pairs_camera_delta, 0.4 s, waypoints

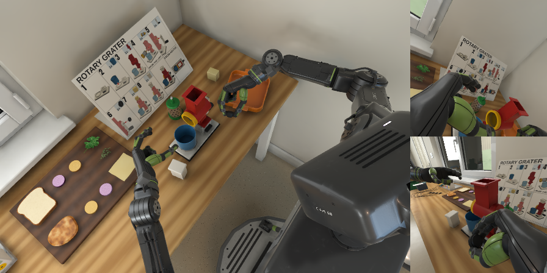R 87 -83 1017, -18 93 32, -98 -18 -3, 20, tips 15 29 124, 24 64 125, 5 62 125, -10 43 56, -22 42 51. L -132 11 877, 55 -61 57, 83 48 -29, 81, tips 16 2 125, 24 -95 126, 6 -95 125, -10 -40 66, -21 -39 60. Base. Camera 1003, -6 -46 -88

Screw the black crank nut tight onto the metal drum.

R: position x=+5 y=-53 z=+23 rotation rx=-23.5 ry=+4.5 rz=+13.5 grip=-15 thumb thumb_x=+3 thumb_y=+26 thumb_z=-10 index index_x=-2 index_y=-15 index_z=-5 middle middle_x=+0 middle_y=-11 middle_z=-5 ring ring_x=+0 ring_y=+0 ring_z=+0 little little_x=+0 little_y=+0 little_z=+0 | L: position x=+36 y=-35 z=+103 rotation rx=+3.9 ry=+2.5 rz=+2.0 grip=-1 middle middle_x=+0 middle_y=+0 middle_z=+0 little little_x=+0 little_y=+0 little_z=-1 | base forward=+0 left=+0 turn_left=+0.0
